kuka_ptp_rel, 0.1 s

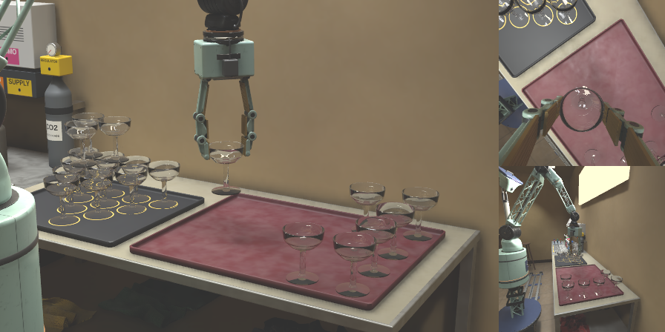R joints 22 29 122 -2 28 -62, 603 -238 1003, 0 -2 -100, 66 -75 1, 81. Torso joints 160. Base. Camera -1003 -1030 1459, 88 40 -27, 42 -91 1

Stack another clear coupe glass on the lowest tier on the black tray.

PTP_REL {A1 -2.06, A2 -0.55, A3 0.42, A4 0.06, A5 0.16, A6 1.67}
GRIP(71.4)
